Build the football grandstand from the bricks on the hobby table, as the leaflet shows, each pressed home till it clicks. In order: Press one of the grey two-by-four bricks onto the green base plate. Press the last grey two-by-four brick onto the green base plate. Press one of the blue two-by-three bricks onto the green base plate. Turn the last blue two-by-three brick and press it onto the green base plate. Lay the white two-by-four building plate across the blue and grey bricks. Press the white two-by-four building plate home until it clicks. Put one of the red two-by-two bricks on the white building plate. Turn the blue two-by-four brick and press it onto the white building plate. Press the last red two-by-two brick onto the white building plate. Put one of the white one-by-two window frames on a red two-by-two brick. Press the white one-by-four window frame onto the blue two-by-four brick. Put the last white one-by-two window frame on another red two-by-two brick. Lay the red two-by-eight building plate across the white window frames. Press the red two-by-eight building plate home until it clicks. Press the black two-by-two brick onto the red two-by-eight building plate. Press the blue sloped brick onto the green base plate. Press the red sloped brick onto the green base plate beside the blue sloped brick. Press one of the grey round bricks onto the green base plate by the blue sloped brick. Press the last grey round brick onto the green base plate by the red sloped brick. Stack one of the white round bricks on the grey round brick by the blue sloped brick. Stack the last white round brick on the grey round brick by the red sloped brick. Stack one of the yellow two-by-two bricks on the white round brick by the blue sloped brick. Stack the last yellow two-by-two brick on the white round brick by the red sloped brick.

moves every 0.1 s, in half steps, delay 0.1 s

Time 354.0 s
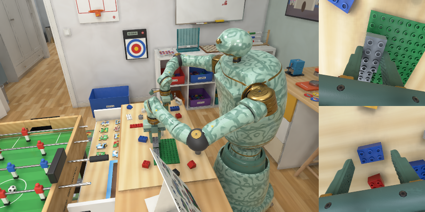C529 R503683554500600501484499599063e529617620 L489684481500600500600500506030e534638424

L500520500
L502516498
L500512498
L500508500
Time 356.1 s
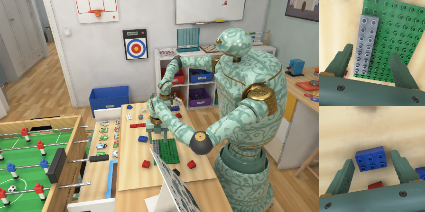C529 R504691554500600501484499599063e529621619 L494680473499600500600501501063e537636415

R500500500500500500460 L567498405500516500500e569502409
R502500500500500500490 L572502404498518498500e579500412
R502500500500500500490 L570502403498518498500
R502500500500500500490 L570500403500518498500
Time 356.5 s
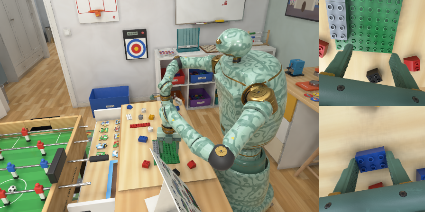C529 R504691553500600501484499599046e529622619 L510680450499600501599501487063e557636392

L570500403500518498500
L565500411498516498500
L557500422498514500500
L541500442500510500500
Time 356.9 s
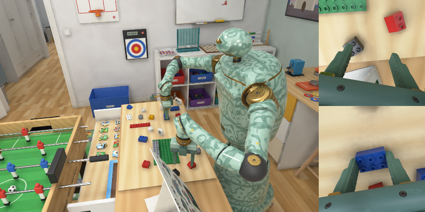C529 R504691553500600501484499599046e529622619 L523680433500600501597500476063e574633381

L524500465500506498500
L512498483
hold
hold
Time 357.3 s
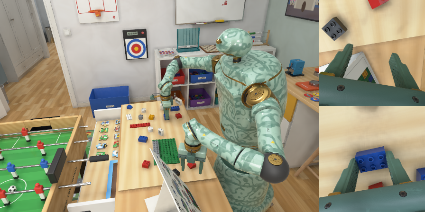C529 R504691553500600501484499599046e529622619 L529680424500600501596500470063e584629376

hold
L500500500
hold
L500502500
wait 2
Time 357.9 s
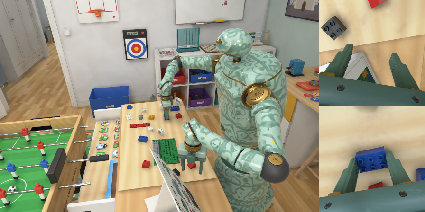C529 R504691553500600501484499599046e529622619 L529680424500600501596500471063e584629376

hold
R499482492
R496462479
R495442455500502500500
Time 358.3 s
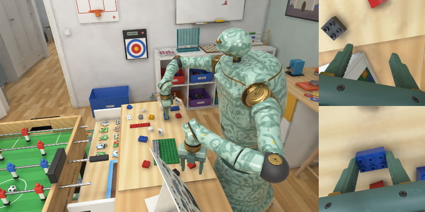C529 R504687551500600501484499599046e528620618 L529680424500600501596500471063e584629376

R492434431
R488454408500504500500
R486478394500504500500
R487492390500504500500e455510398
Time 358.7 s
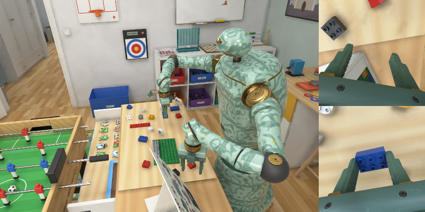C529 R501678532500600501487499599046e518616601 L529680424500600501596500471063e584629376

R487496390500504500500
R486500392498504502500
R485500389498504502500
R485500389498504502500
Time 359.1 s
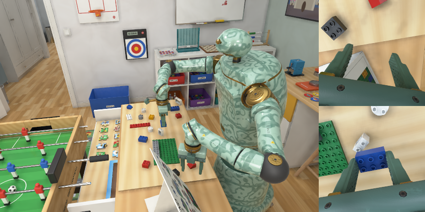C529 R498677511500600501490499599046e512617584 L529680424500600500596500471063e584629376

R486500394498506502500
R487500406
R489502422500502502500e512508417
R494508449500502502500
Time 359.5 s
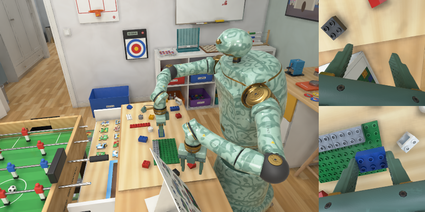C529 R495677487500600501493499600046e513617556 L529680424500600501596500471063e584629376

R497516473
R497520492
R498522500
R500514500
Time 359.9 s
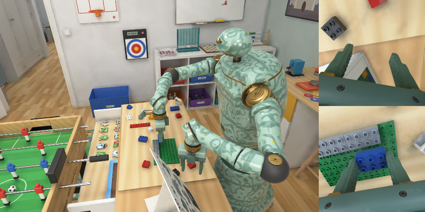C529 R494681483499600501494499600046e514620552 L529680424500600501596500471063e584629376

R500504500
hold
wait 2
R504500500
R506502499
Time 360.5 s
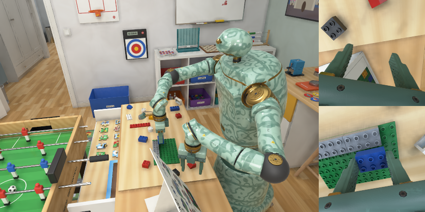C529 R494682483499600501494499600046e514621552 L529680424500600501596500471063e584629376

R504506498
R504510498500498500500
R502516498
R502520500
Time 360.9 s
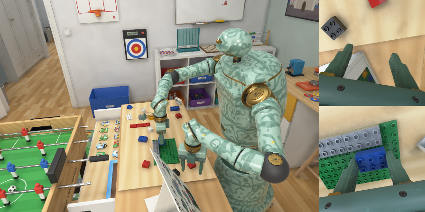C529 R495684483499600501493499600046e514621552 L529680424500600501596500471063e584629376

R500520500
R498516500
R500512500
R500508502
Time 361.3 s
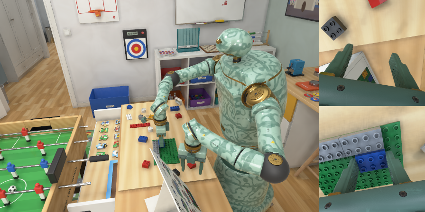C529 R495689483499600501493499600046e515624551 L529680424500600501596500471063e584629376

R500510502
R500514502
R500520502
R500524502
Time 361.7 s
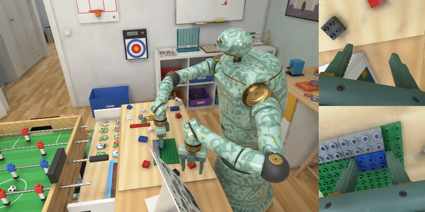C529 R495690483499600501493499600047e515625551 L529680424500600501596500471063e584629376

hold
hold
hold
R500510502
R500502502500500498510
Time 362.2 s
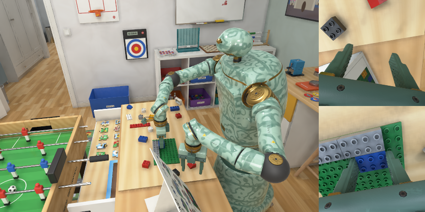C529 R495690483499600501493499600046e515625551 L529680424500600501596500471063e584629376

R500500502500500498508
hold
hold
R502496500 L500496504
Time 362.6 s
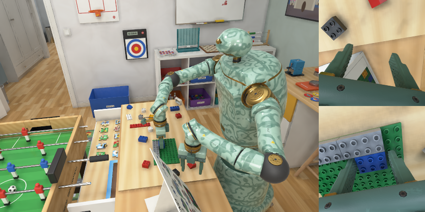C529 R495690483500600501493499600054e515625551 L529680424500600501596500471063e584629376

R500482500 L492486513
R498466504500502502500 L483476526
R490460517500508502500 L464480546
R478464534500516500493 L446490568
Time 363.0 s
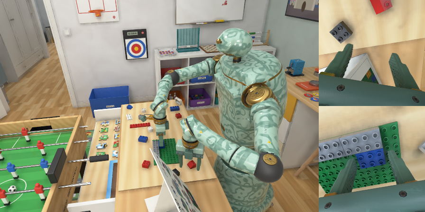C529 R494684484499600501496499600054e514621553 L525677429500600501596500471063e576630379

R461478558500530498500 L434496583
R449492579500540498500e491506561 L429498590
R441500590500544500500 L429498594
R437500593500546500500 L427498594e412514584
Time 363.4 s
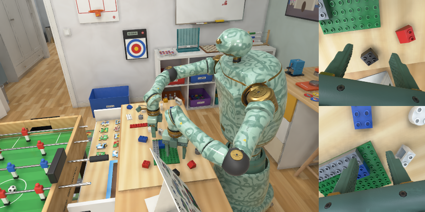C529 R483681500500600501523499597047e512621566 L509676449501600500596499471063e554634393

R437498593500546500500 L427498594e421512590
R437500595500548500500 L429500594e429506594
R437500595500548500500 L429500592e438502598
R437500593500546500500 L427500592e446500604
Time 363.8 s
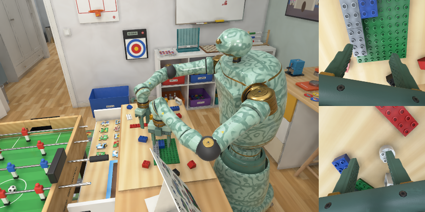C529 R469681521500600500557500582047e512621578 L493676469501600500596499471063e538635414

R437500593500546502500 L427500592e453498609
R437500593500548502500 L429502592
R437500595502548500500 L431518589
R437500593502546500500 L439532577
